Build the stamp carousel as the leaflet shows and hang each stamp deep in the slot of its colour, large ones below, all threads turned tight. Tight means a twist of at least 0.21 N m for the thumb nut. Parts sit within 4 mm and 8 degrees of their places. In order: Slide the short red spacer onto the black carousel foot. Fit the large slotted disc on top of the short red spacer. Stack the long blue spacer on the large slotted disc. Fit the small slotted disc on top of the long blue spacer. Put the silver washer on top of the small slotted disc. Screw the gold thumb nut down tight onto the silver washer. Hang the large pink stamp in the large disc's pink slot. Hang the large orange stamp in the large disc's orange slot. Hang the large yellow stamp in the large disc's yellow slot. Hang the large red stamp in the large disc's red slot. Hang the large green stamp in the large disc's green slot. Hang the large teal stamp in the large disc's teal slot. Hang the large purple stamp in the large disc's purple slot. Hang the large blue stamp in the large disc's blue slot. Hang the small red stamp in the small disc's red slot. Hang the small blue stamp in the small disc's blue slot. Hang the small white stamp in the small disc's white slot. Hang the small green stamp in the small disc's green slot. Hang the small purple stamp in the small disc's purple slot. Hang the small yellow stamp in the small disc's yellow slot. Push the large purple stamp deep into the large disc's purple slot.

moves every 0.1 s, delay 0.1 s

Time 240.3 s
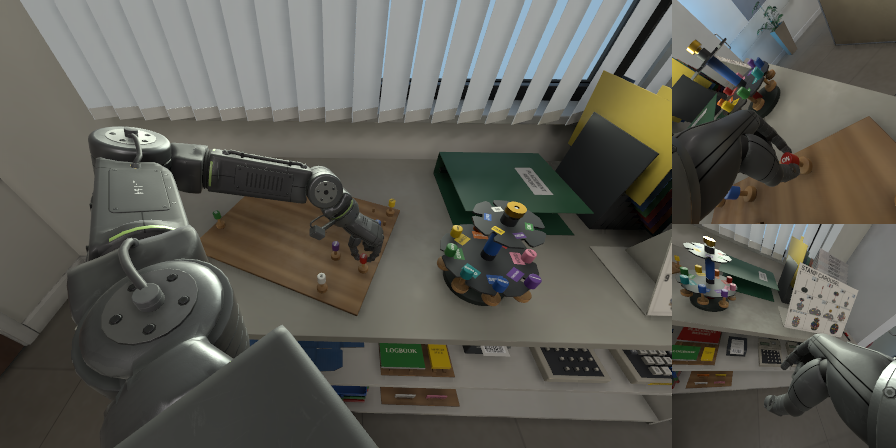C545 R618589233478596515556500583026t513513604i513566606m505537562r492534556l482533550e590554136 L515625347500600500402500519007t513477605i513452605m506464560r492466553l482467548e425558335 E549545

L501497500m500500497r500500498l500499498
L506486505
L514473510
L527465520e522493514
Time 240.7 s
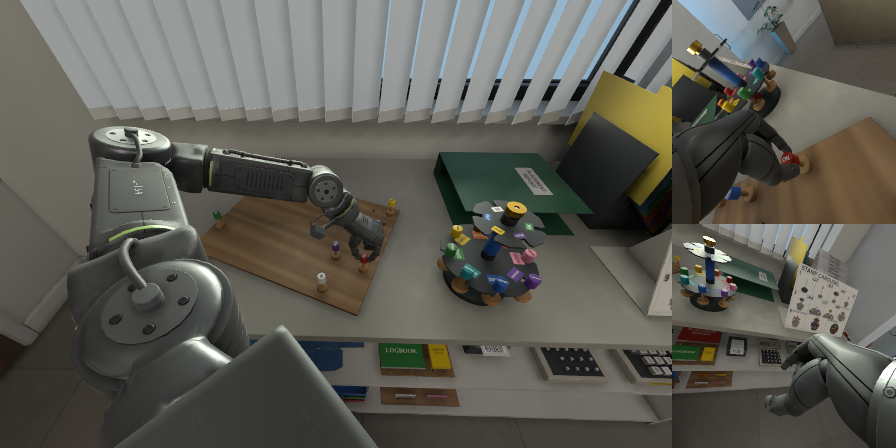C545 R618589233478596515556500583026t513513604i513566606m505537562r492534556l482533550e590554136 L516624348500600500402500519007t513477605i514451606m506464557r492466551l482466546e426557336 E549545

L539464528m500499499r500499499e536491521
Re500499500 L548466534e547488524
L553468536
L555469535
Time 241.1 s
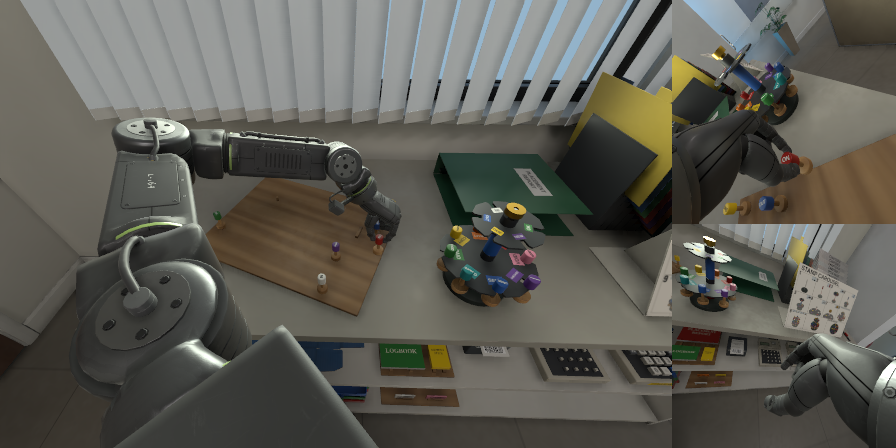C545 R618590233478597515556500583026t513513604i513566606m505537562r492534556l482533550e591554136 L526615355500600500402500519007t513477605i514451606m506463555r492466550l482466545e435556341 E549545

L556469533
L558468530
L560468526e565487510
L562468520
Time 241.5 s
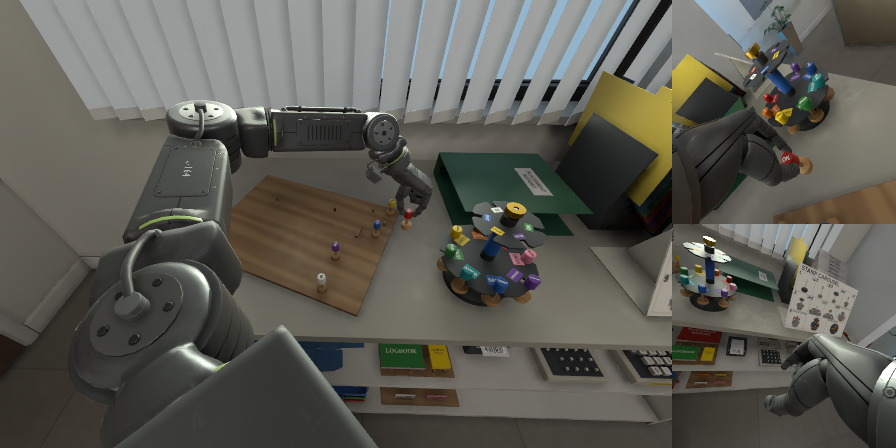C545 R618590233478597515556500583026t513513604i513566606m505537562r492534556l482533550e590554136 L543605366500600500402500519007t513477605i514451606m506463555r492466550l482466545e452553347 E549545

L563467514
L564466508
L565467502
L565470494
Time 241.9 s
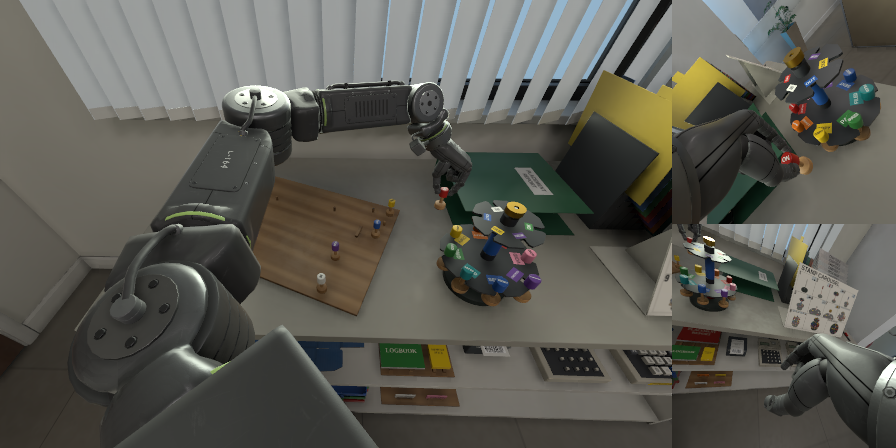C545 R618589233478597515556500583026t513513604i513566606m505537562r492534556l482533550e590554136 L562595372500600499402500519007t513477605i514451606m506463555r492466550l482466545e473548348 E549545

L565473486
L562481474e561490479
L556488465e550491479
L543497461
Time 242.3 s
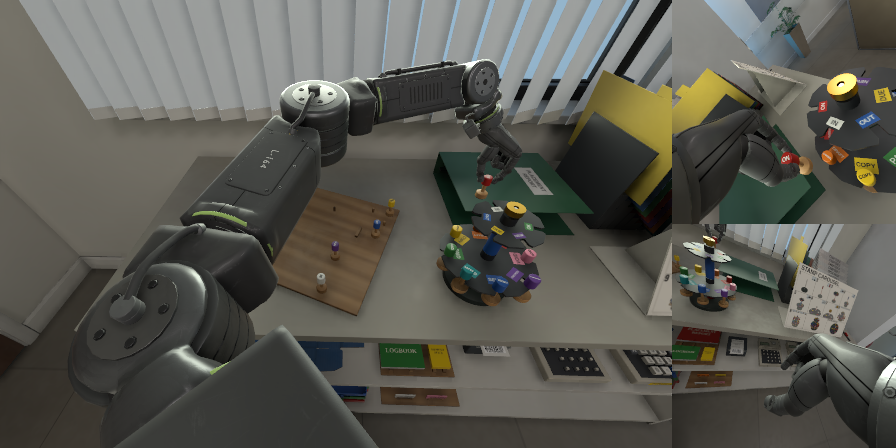C545 R618589233478597515556500583026t513513604i513566606m505537562r492534556l482533550e590554136 L582587369499600499402500519007t513477605i514451606m506463555r492466550l482466545e493546343 E549545

L529504462
L517507470
L508506479
L503504488
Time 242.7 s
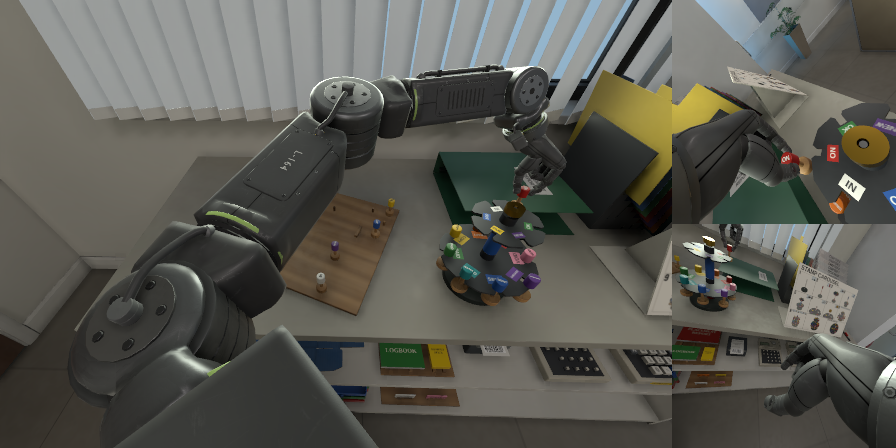C545 R618589233478596515556500583026t513513604i513566606m505537562r492534556l482533550e590554136 L594587358500600500402499519007t513477605i514451606m506463555r492466550l482466545e501544340 E549545

hold
hold
hold
hold
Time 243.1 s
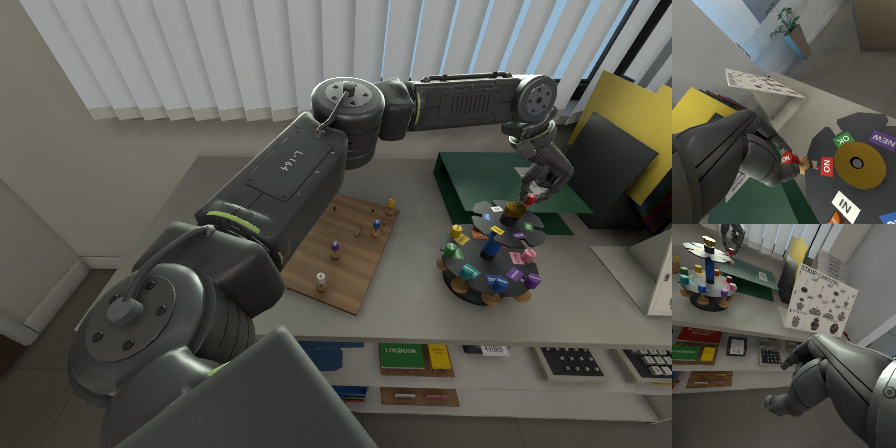C545 R618589233478596515556500583026t513513604i513566606m505537562r492534556l482533550e590554136 L595588355500600500402500519007t513477605i514451606m506463555r492466550l482466545e501544340 E549545

hold
hold
L498499500
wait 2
L493499495501500501500
L488499489502500503500
L485499486
L484500486502500502500t502493498r500499499
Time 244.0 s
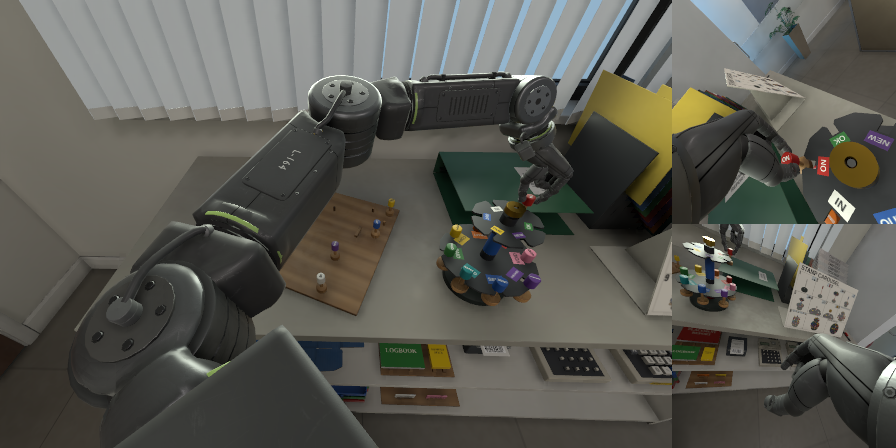C545 R618589233478596515556500583026t513513604i513566606m505537562r492534556l482533550e590554136 L594588354499600501402499519007t513477605i514451606m506463555r492466550l482466545e500543340 E549545

L487501490
L490502493
L494502497
L496502498
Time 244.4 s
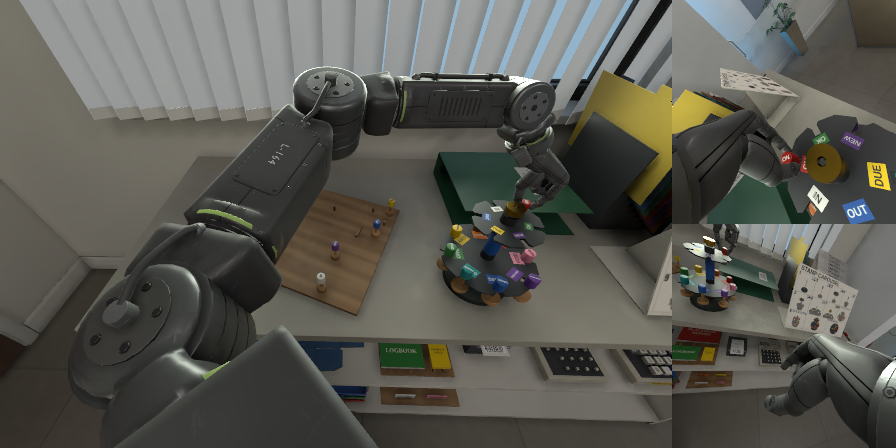C545 R618589233478596515556500583026t513513604i513566606m505537562r492534556l482533550e590554136 L590588350497600503402497519007t514476604i514451606m506463555r492465549l482466545e496541342 E549545

L498501499
hold
hold
Lt500496499i500505498
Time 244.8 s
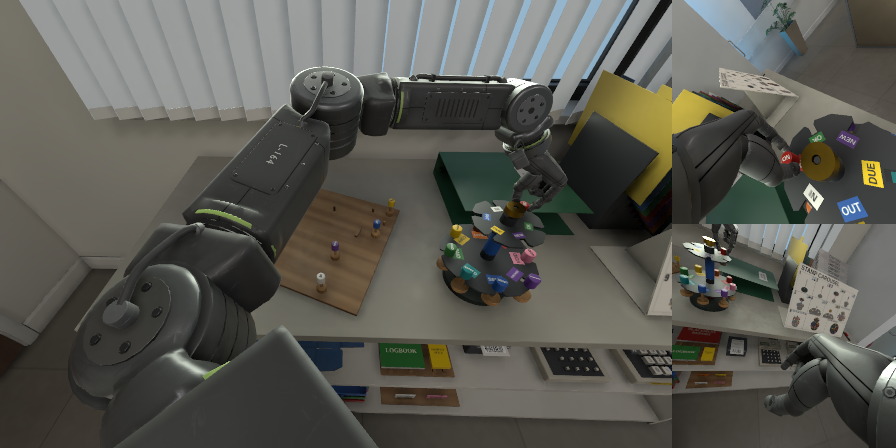C545 R618589233478596515556500583026t513513604i513566606m505537562r492534556l482533550e590554136 L589589350497600503402497519007t514476604i514451606m506463555r492465549l482466545e495542342 E549545

Lt500499500i500502500
L499498500t500501500i500499500
Lt500501500i500499500
L499497500t500502500i500498500
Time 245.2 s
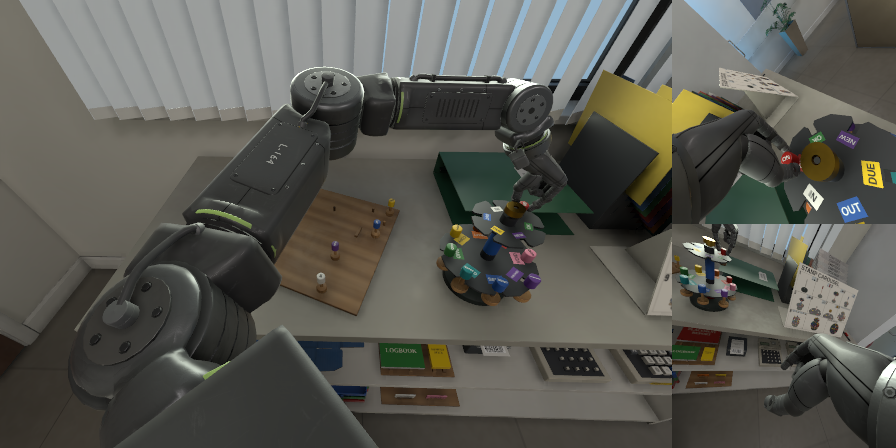C545 R618589233478596515556500583026t513513604i513566606m505537562r492534556l482533550e590554136 L589589350497600503402497519008t514477604i513450606m506463555r492465549l482466545e495542342 E549545

L498495500500499500500t500502500i500497500
L497485501500495500500t500505500i500493500m500500501r500500501l500500501e498488498
L494475504500489499500t500510500i500487499m500501503r500502502
L482477516500485499500t499507500i499490499m500501504r500501504l500500502
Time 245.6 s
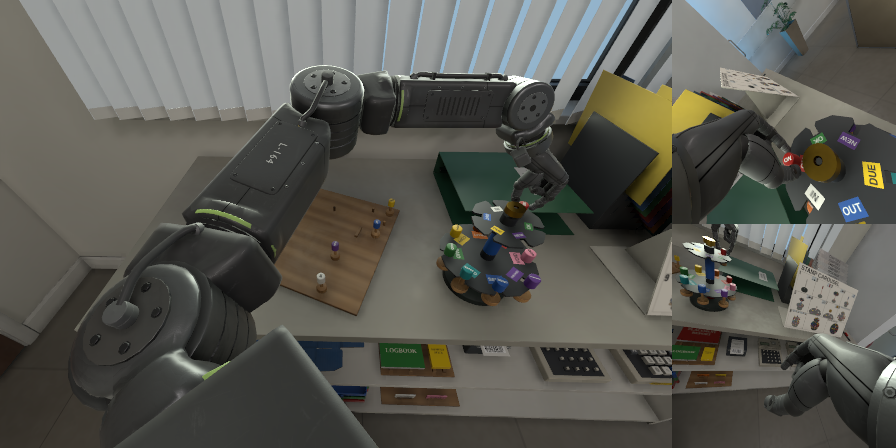C545 R618589233478596515556500583026t513513604i513566606m505537562r492534556l482533550e590554136 L589587350497600503402496518013t513480604i513446606m506463555r492465549l482466546e495541342 E549545

L468488530499483499500t499503500m500500505r500501504l500500502
L456505542499482499500t500499500r500500504
L451520547499482499500m500500503r500500502l500500501e457505511
L448530545500482499500t500499500r500500501l500500501
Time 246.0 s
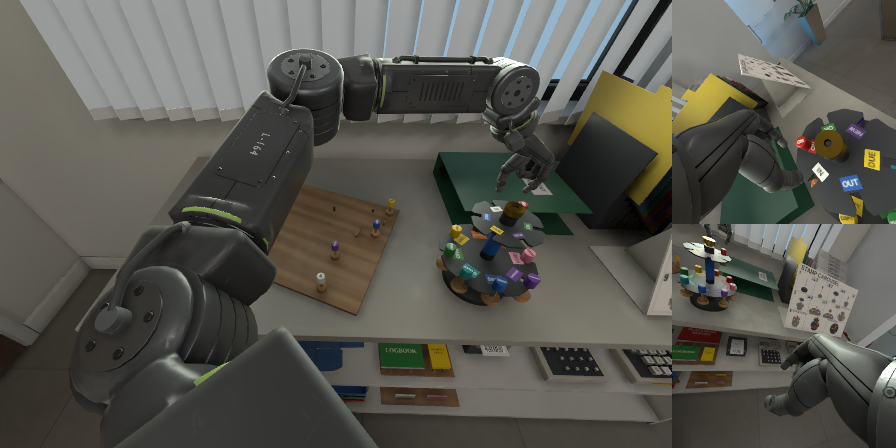C545 R618589233478596515556500583026t513513604i513566606m505537562r492534556l482533550e590554136 L582583357498600502400498501023t513486604i512437605m506463561r492466554l482466548e487537344 E549545

L446535541500482499500l501501502
L443537534500482500500
L440538528500482500500
L437538520499482500500
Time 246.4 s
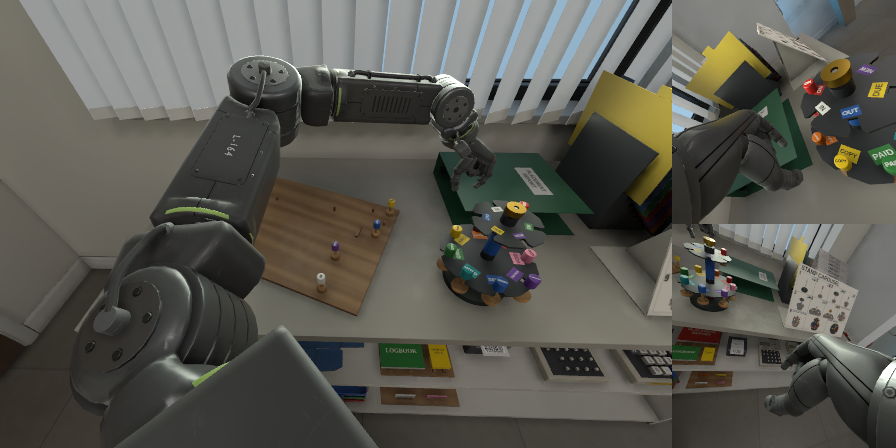C545 R618589233478596515556500583026t513513604i513566606m505537562r492534556l482533550e590554136 L566593370499600501402499481022t513485604i512436605m506464562r492466555l482467550e472540347 E549545

L435538514499482499500
L434538507499482499500e444513494
L434537502500483499500e445515491
L441533499500484499500e449519489
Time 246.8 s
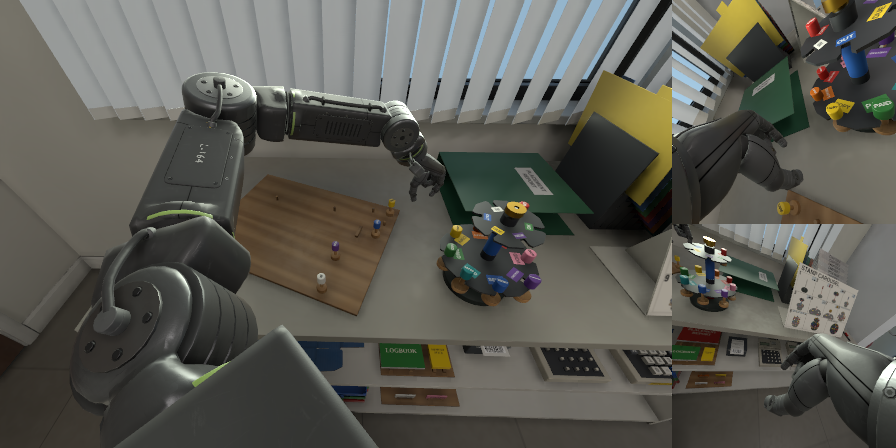C545 R618589233478596515556500583026t513513604i513566606m505537562r492534556l482533550e590554136 L547605376499600500407499463022t513485604i512436605m506464562r492466555l482467550e455545347 E549545

L449529498499486500500e457521489
L460524498499489500500e468517490
L470519499500492500500
L480513499500495500500
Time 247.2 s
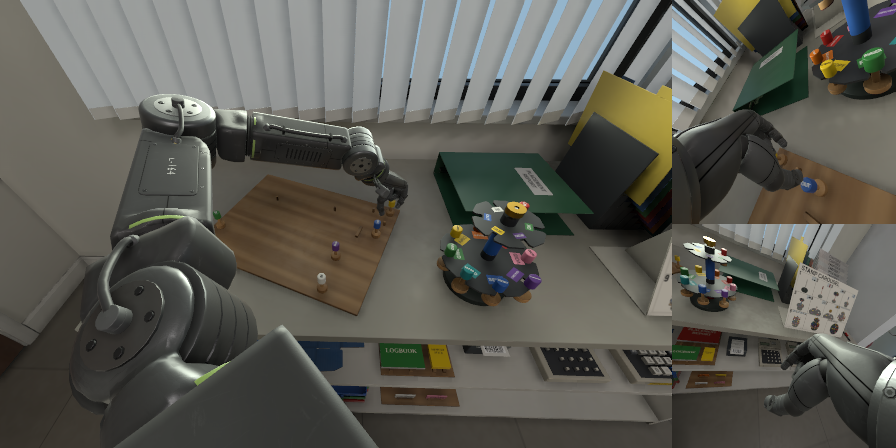C545 R618589233478596515556500583026t513513604i513566606m505537562r492534556l482533550e590554136 L530615376500600500414500448022t513485604i512436605m506464562r492466555l482467550e441551343 E549545

L488508499500497500500
L494504499
hold
hold
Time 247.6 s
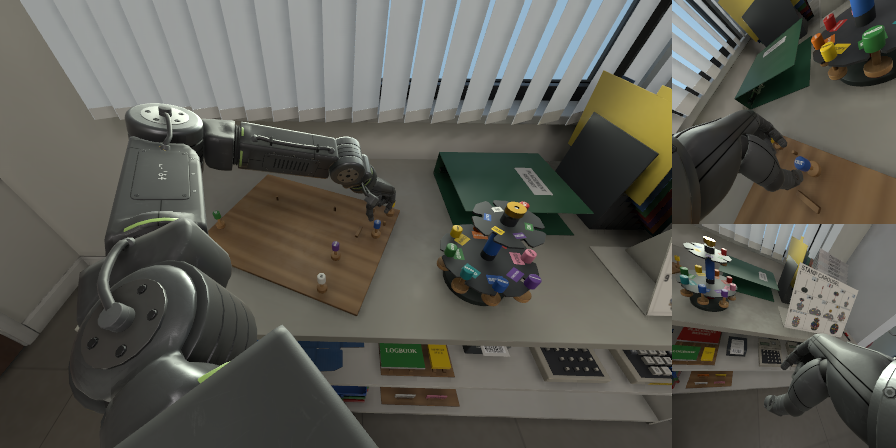C545 R618589233478596515556500583026t513513604i513566606m505537562r492534556l482533550e590554136 L525618376500600500417500445022t513485604i512436605m506464562r492466555l482467550e437553342 E549545

L499500499
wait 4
L500499499
hold
hold
L500511499t499495500i500505500
L500521499
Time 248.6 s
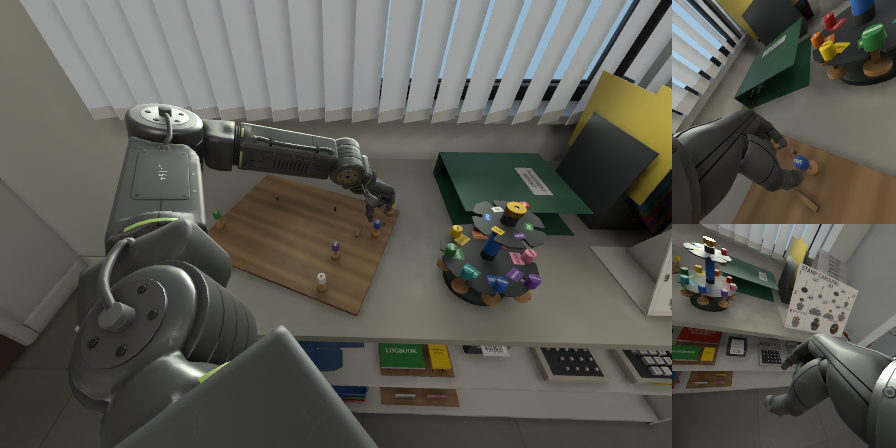C545 R618589233478596515556500583026t513513604i513566606m505537562r492534556l482533550e590554136 L525618376500600500417500444022t513485604i512437605m506464562r492466555l482467550e437553342 E549545

L500524499t500495500
L500518500t500496500i500504500
Lt500496500i500504500
Lt500496500i500504500
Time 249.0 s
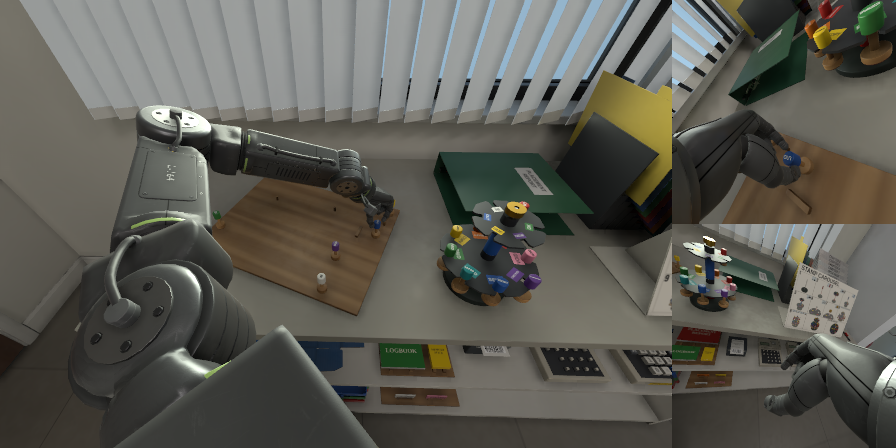C545 R618589233478596515556500583026t513513604i513566606m505537562r492534556l482533550e590554136 L526625376500600500417500444014t512479604i512442605m506464562r492466555l482467550e439554343 E549545

Lt500496500i500505500
L499500499t500496500i500504500
Lt500496500i500505500
Lt500498500
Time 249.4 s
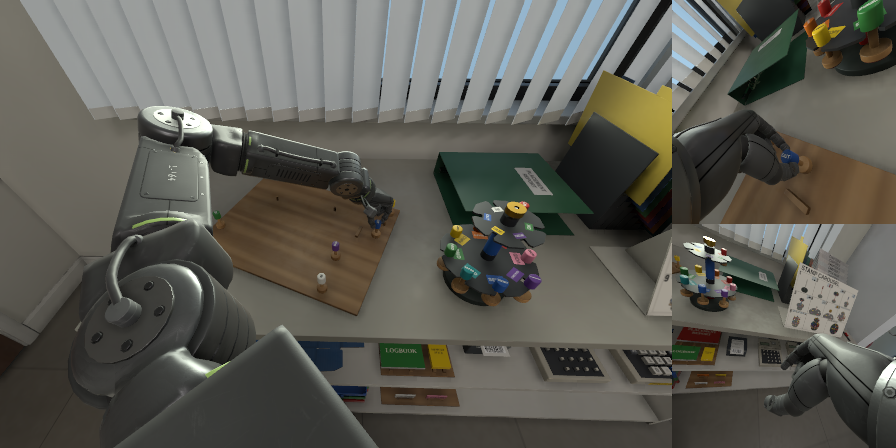C545 R618589233478596515556500583026t513513604i513566606m505537562r492534556l482533550e590554136 L526625376500600500417500444007t512475605i513447605m506464562r492466555l482467550e439554343 E549545

Lt501496499i501504499m500500499
Lt501494498i501505498m500500497r500500498l500500498
Lt501492498i501507498
Lm500500497r500500497
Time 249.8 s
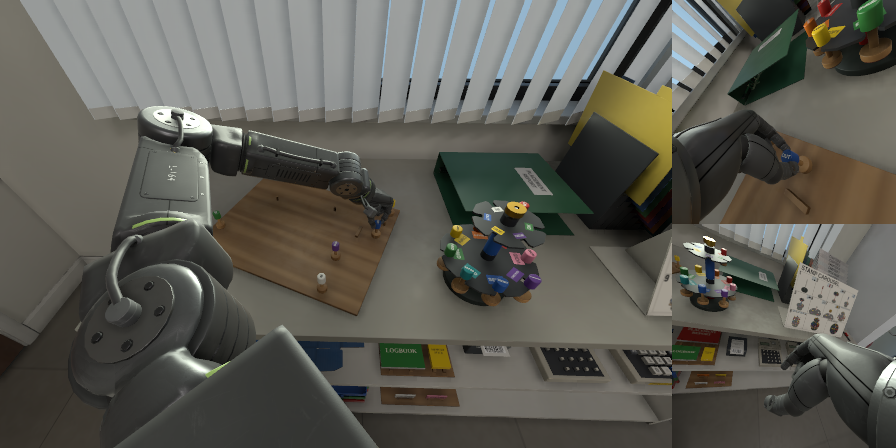C545 R618589233478596515556500583026t513513604i513566606m505537562r492534556l482533550e590554136 L526625376500600500417500444006t513474604i513448605m506463560r492466554l482467549e439554343 E549545

L500497499m500500497l500500498
L504484496r500500498
L510470492
L521459484m500500498r500499498l500499498
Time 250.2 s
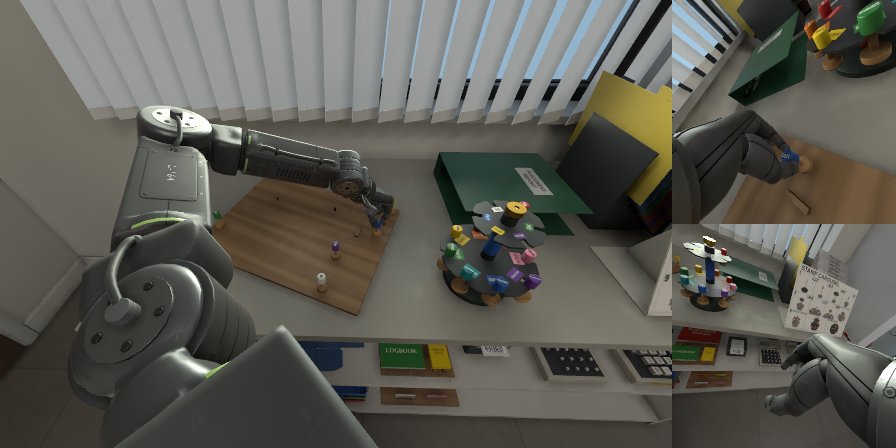C545 R618589233478596515556500583026t513513604i513566606m505537562r492534556l482533550e590554136 L526624375500600500417500444006t513474604i513448606m506463557r492466552l482467547e439554343 E549545

L532455476
L539456470e526482508
L543456468e533480509
L545457467e535476508
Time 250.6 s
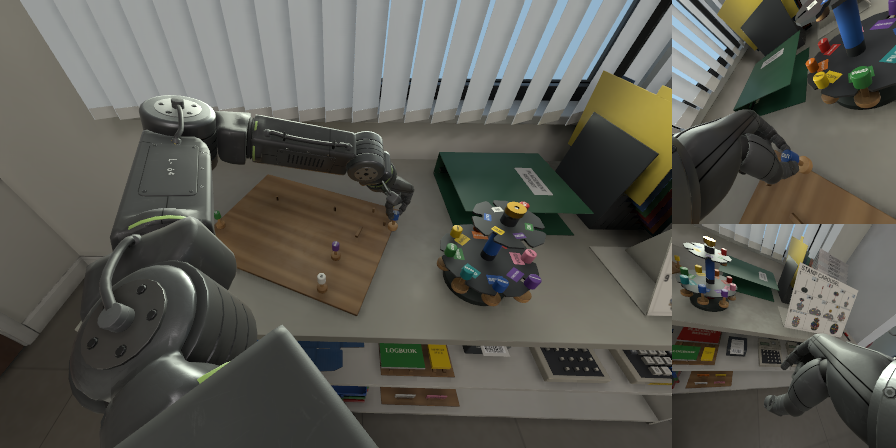C545 R618589233478597515556500583026t513513604i513566606m505537562r492534556l482533550e590554136 L536610368500600500417500444006t513474604i513448606m506463556r492465550l482466545e442551344 E549545

L545457466
L545457466
L544458466
L539464470
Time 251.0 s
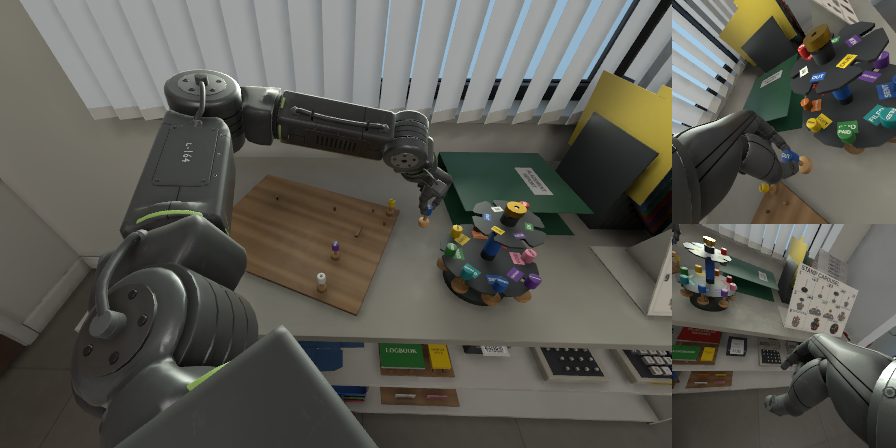C545 R618589233478596515556500583026t513513604i513566606m505537562r492534556l482533550e590554136 L550597358500600500417500444006t513474604i513448606m506463556r492465550l482466545e453543346 E549545

L533472475
L524481482
L516488488
L508494493
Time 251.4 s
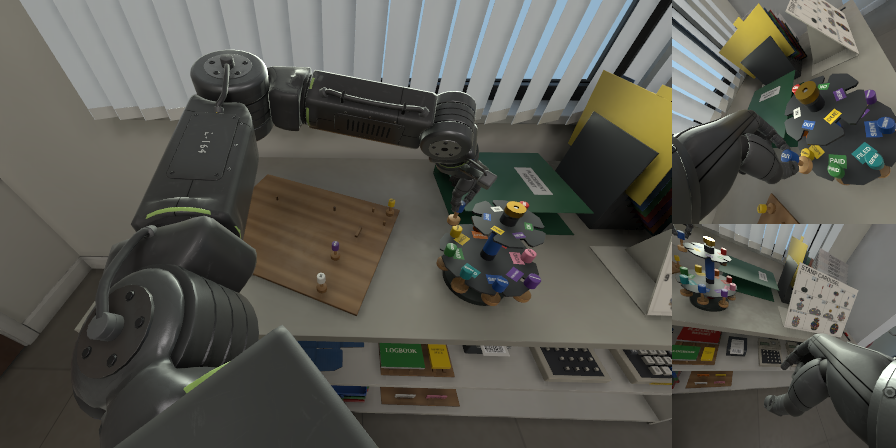C545 R618589233478596515556500583026t513513604i513566606m505537562r492534556l482533550e590554136 L560589351500600500417500444006t513474604i513448606m506463556r492465550l482466545e464538346 E549545

hold
hold
hold
L507499496500500499500
L514499493501500498500e515496499
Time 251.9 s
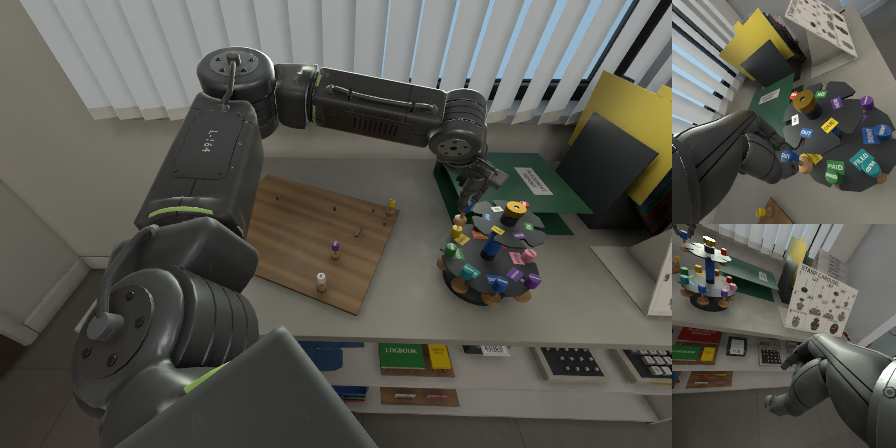C545 R618589233478596515556500583026t513513604i513566606m505537562r492534556l482533550e590554136 L562588350500600500417500444006t513474604i513448606m506463556r492465550l482466545e467537346 E549545

L519500491e520494498
L518500492
L514501494
L509502496
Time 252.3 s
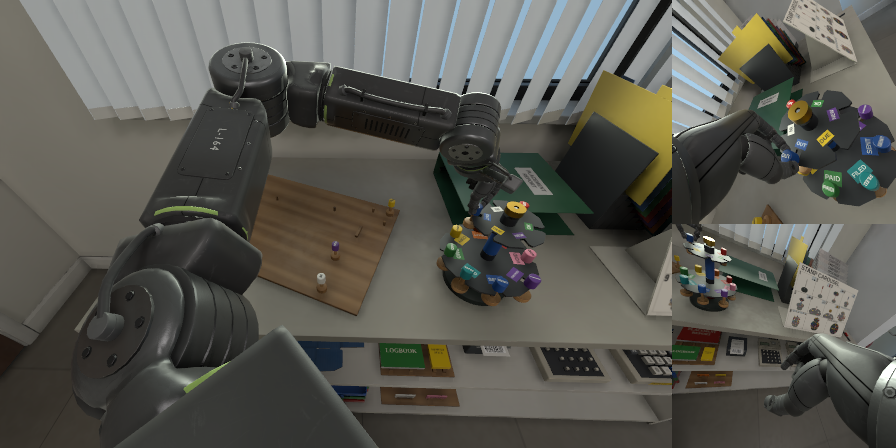C545 R618589233478596515556500583026t513513604i513566606m505537562r492534556l482533550e590554136 L566588348501600501417501444006t513474604i513448606m506463556r492465550l482466545e471536346 E549545

L504502497500500499500
L501502499
hold
hold
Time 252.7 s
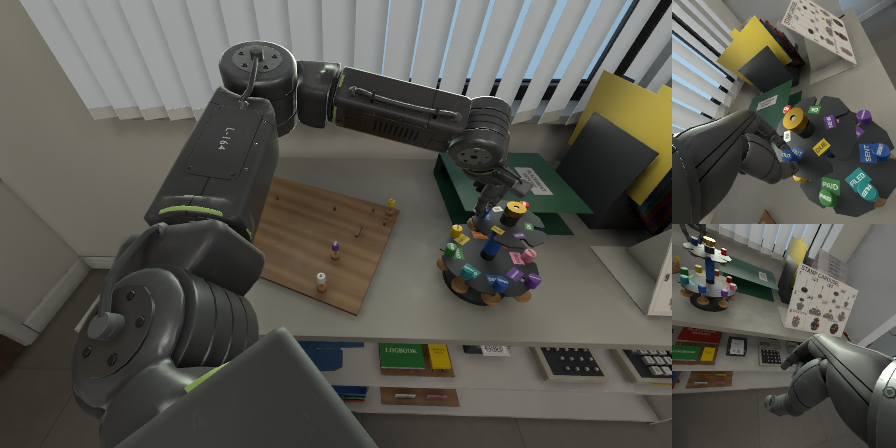C545 R618589233478596515556500583026t513513604i513566606m505537562r492534556l482533550e590554136 L569589347502600501417502444006t513474605i513448605m506463556r492465550l482466545e474535346 E549545

hold
Lt500497499i501504499
L499499499t501500500i500499500
Lt500501500
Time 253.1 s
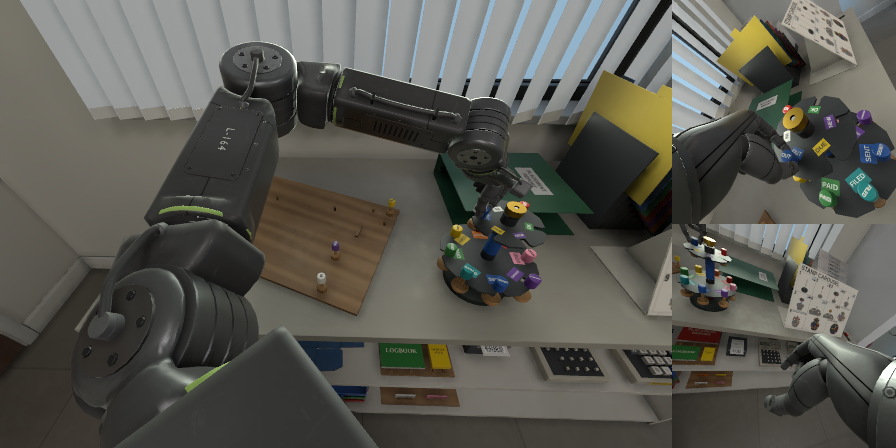C545 R618589233478596515556500583026t513513604i513566606m505537562r492534556l482533550e590554136 L569589347502600501417502444006t512474605i513448605m506463556r492465550l482466545e474536346 E549545

L499498499t500501500i499498500
L499497500t500502500i500498500
L499495500500501500500t500503500i500497500
L498486500500507500500t500508500i500492500m500500502r500500502l500500501
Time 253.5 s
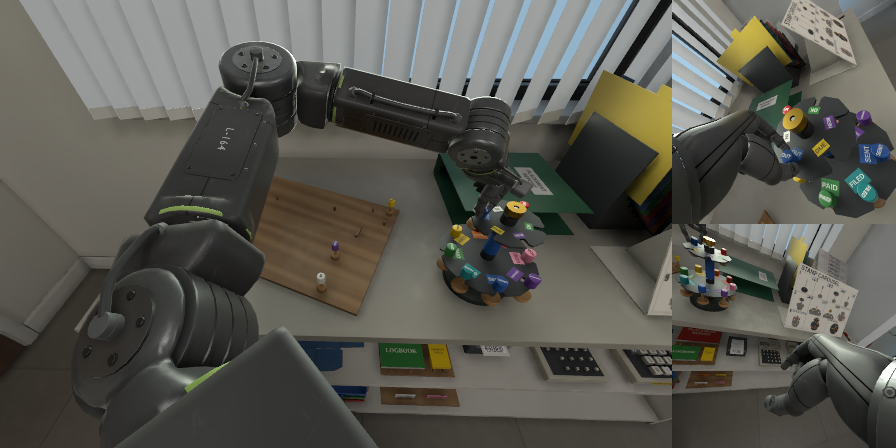C545 R618589233478596515556500583026t513513604i513566606m505537562r492534556l482533550e590554136 L569588347502600501417502444009t512476605i513446606m506463556r492465550l482466545e474535346 E549545

L494476499500513500500t500508500i500491500l500500502
L478475497500518500500m499500505l500500503
L459482493500520500500m499500505r500500502
L443497491500521500500
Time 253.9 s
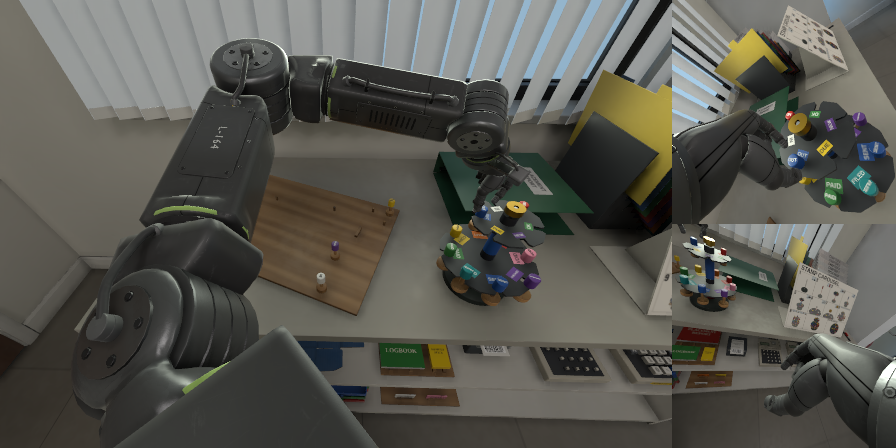C545 R618589233478596515556500583026t513513604i513566606m505537562r492534556l482533550e590554136 L567583347502600501412502453021t512484605i513437606m506463558r492465552l482466547e470535346 E549545

L435510490500521501500m500500502r500500502l500500501
L433521489500522501500l500500501e433524492
L433527488500522501500r500500502
L433529488500522501500r500501502l501501502
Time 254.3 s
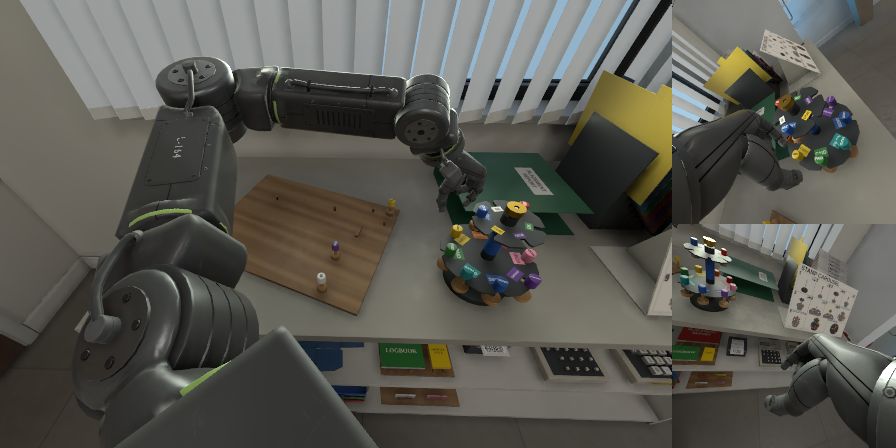C545 R618589233478596515556500583026t513513604i513566606m505537562r492534556l482533550e590554136 L550584344502600501403502474022t512485605i513436606m505464562r492465554l482466549e451540345 E549545

L433530488499522501500
L433530488499522501500
L433531488499522501500
L433531488499521501500
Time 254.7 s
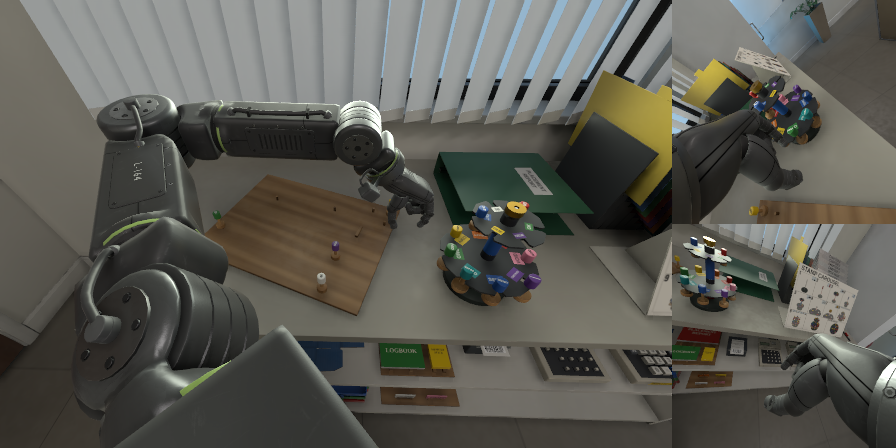C545 R618589233478596515556500583026t513513604i513566606m505537562r492534556l482533550e590554136 L530593341502600501400502497022t512485605i513436606m505464562r492466556l482467550e431550339 E549545

L433531488500521501500
L434532488500522502500
L437534488500522502500e460525457
L445534490499520502500
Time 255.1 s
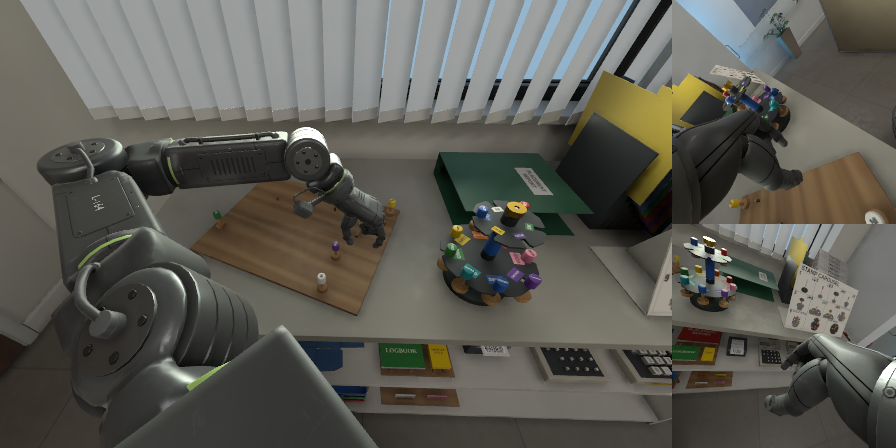C545 R618589233478596515556500583026t513513604i513566606m505537562r492534556l482533550e591554136 L510603337502600501402501519022t512485605i513436606m505464562r492466556l483467550e415560326 E549545

L455533491499517501500
L468530493499513501500
L478526495500510501500
L487519497500507501500
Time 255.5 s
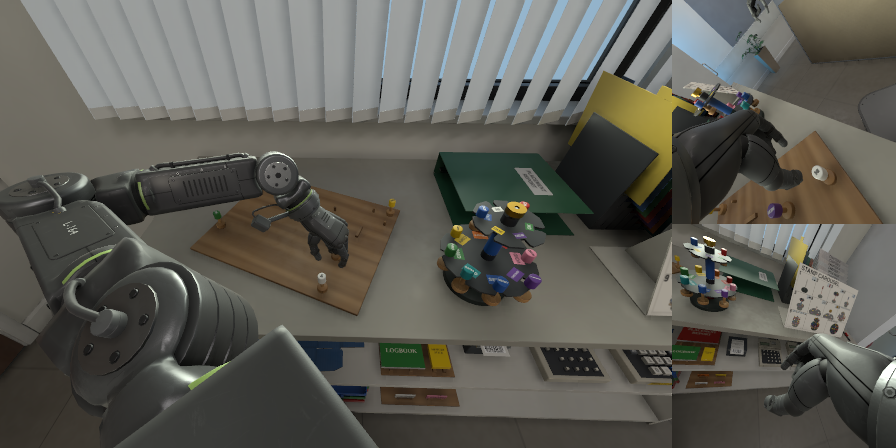C545 R619589233478596515556500583026t513513604i513566606m505537562r492534556l482533550e591554137 L494614335501600500408501539022t512485605i513436606m505464562r492466556l483467550e406565315 E549545

L493512499
L497506499
L499503499
L499501499500501500500
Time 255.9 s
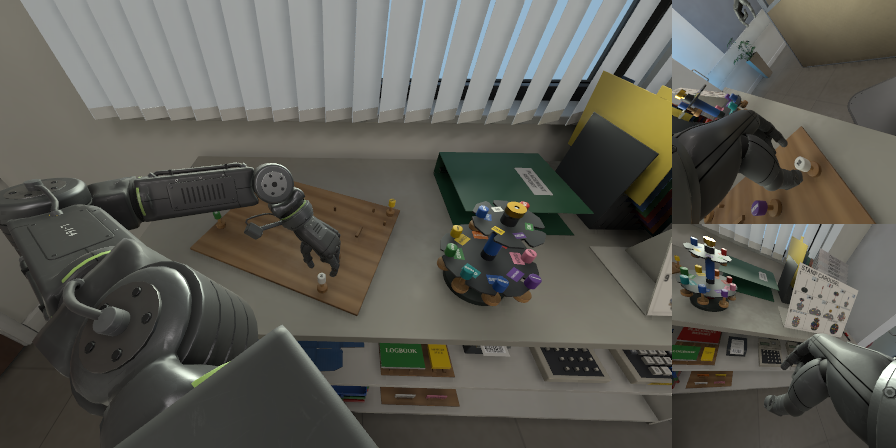C545 R619589233478596515556500583026t513513604i513566606m505537562r492534556l482533550e591554137 L492618334500600500410500543022t512485605i513436606m505464562r492466556l483467550e406565315 E549545

hold
hold
hold
L499511499t501497500i500504500
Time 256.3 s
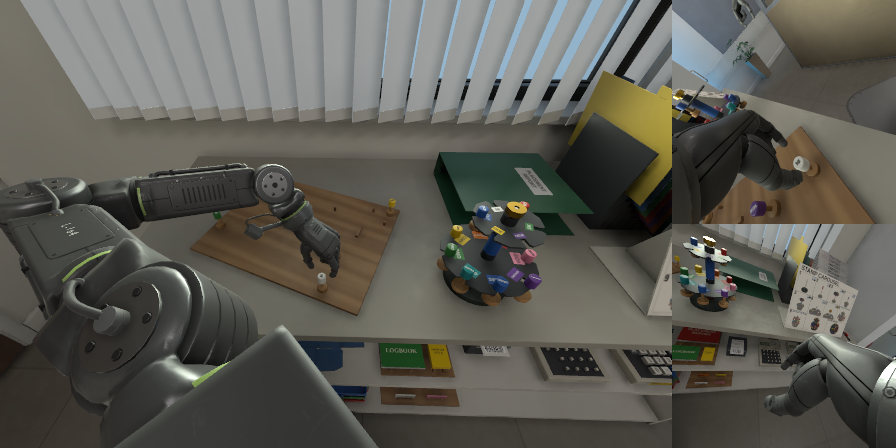C545 R619589233478596515556500583026t513513604i513566606m505537562r492534556l482533550e591554137 L492618334500600500410500544022t512485605i513436606m505464562r492466556l483467550e406565315 E549545

L499522499t501494500i500506500
L499524499i500506500
L500517500t500495500i500506500
L500509500t500495500i500506500
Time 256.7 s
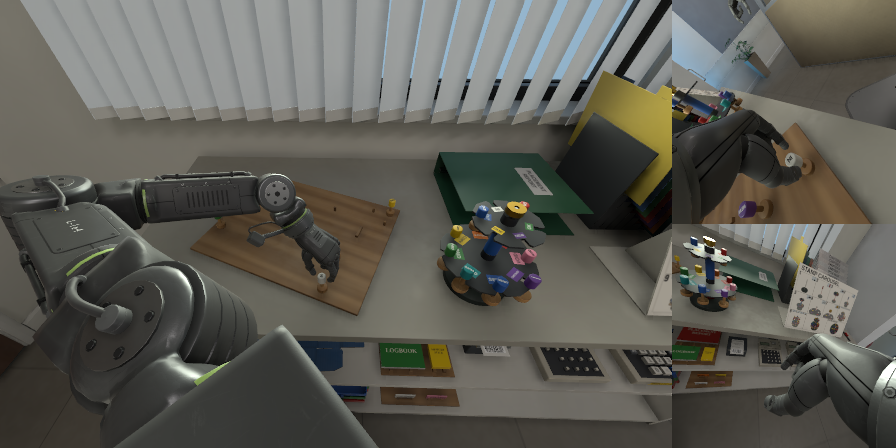C545 R618589233478596515556500583026t513513604i513566606m505537562r492534556l482533550e591554137 L491624334500600500410500544015t513480605i513442606m505464562r492466556l483467550e406565316 E549545

Lt500495500i500506500
Lt499495500i500506500
L499500499t499495500i500507500
Lt500498499i500503499
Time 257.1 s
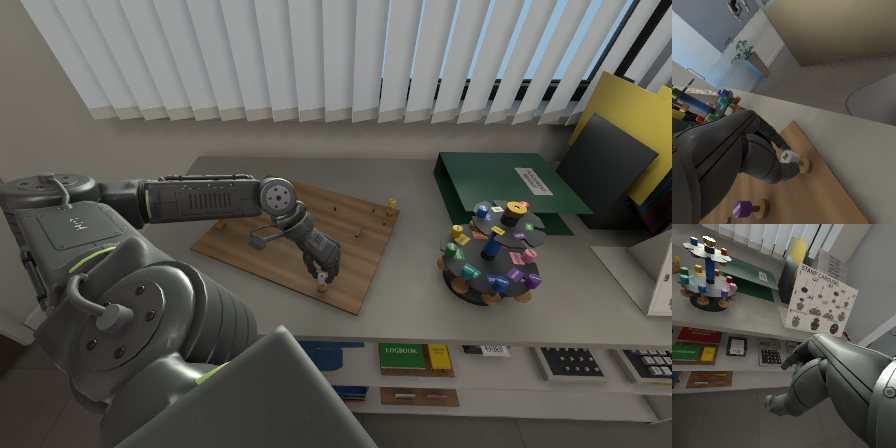C545 R619589233478596515556500583026t513513604i513566606m505537562r492534556l482533550e591554137 L492625334500600500410500544007t513475605i513448606m505464562r492466556l483467550e407564317 E549545

Lt501494498i501507497m500500499r500500498l500500499
Lt501493497m500500497l500500498
Lt501491498i501507498r500500497
Lt501492498m500500497l500500498
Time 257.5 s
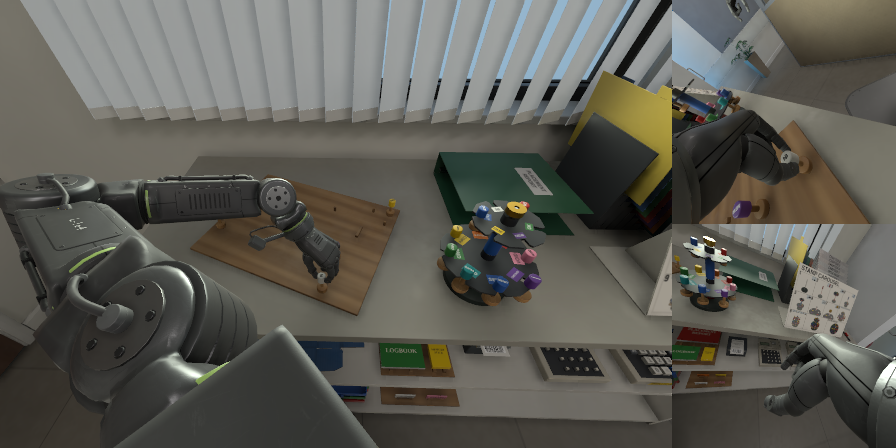C545 R618589233478596515556500583026t513513604i513566606m505537562r492534556l482533550e591554137 L492625334500600500410500544006t513475604i513449605m505463560r492466554l482467549e407564317 E549545

Lm500500497r500500498l500500498
L501497500
L507486502500498500500m500500498r500500498l500500498
L515474506500496500500e508501509
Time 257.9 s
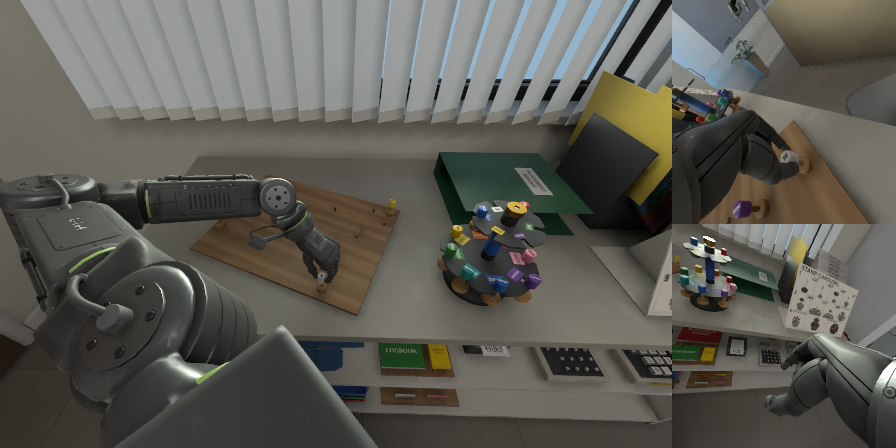C545 R619589233478596515556500583026t513513604i513566606m505537562r492534556l482533550e591554137 L492625334500600500410500544006t513475604i513449606m505463557r492467552l482467547e407564317 E549545

L530468511500493500500
L543467517500490500500
L553470521500488500500m500500499r499499499l500499499
L558472523500487500500
